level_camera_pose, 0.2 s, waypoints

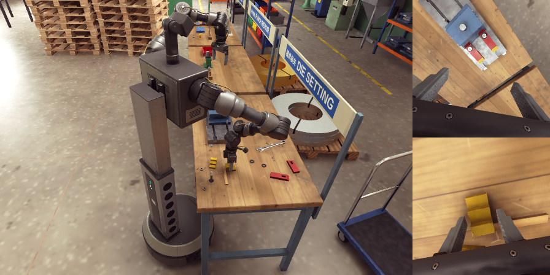R 159 1127 1142, 0 100 0, 12 0 -99, 53. L 104 716 1759, 0 100 0, -65 0 76, 110. Base. Camera 1163, 1 62 78, 100 -1 0
R540782536500600500512500401053 L526679690500600500435500576110 B500500500

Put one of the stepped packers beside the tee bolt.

R540786536500600500512500401053
